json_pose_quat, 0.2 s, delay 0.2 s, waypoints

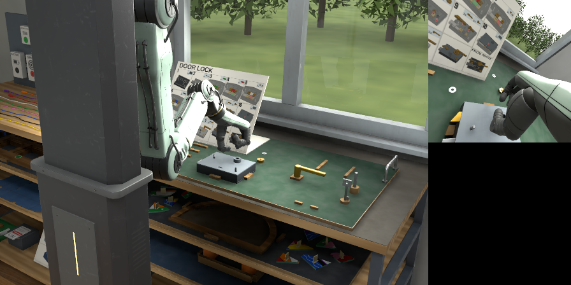R 573 58 73, 3 -5 -100, 89 -44 4, 9, tips 23 36 129, 24 77 130, 8 52 89, -13 48 79. Base. Camera -800 -758 735, 78 51 -37, 55 -83 1
{"arm": {"position": [0.573, 0.058, 0.073], "rotation": [0.027, 0.850, 0.526, -0.002], "gripper": 0.009, "thumb": [0.023, 0.036, 0.129], "index": [0.024, 0.077, 0.130], "middle": [0.008, 0.052, 0.089], "ring": [-0.013, 0.048, 0.079]}, "base": [0.000, 0.000, 0.000]}

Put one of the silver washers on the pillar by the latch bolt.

{"arm": {"position": [0.600, 0.105, 0.071], "rotation": [0.015, 0.770, 0.638, 0.001], "gripper": 0.007, "thumb": [0.022, 0.038, 0.127], "index": [0.024, 0.072, 0.129], "middle": [0.008, 0.053, 0.089]}}
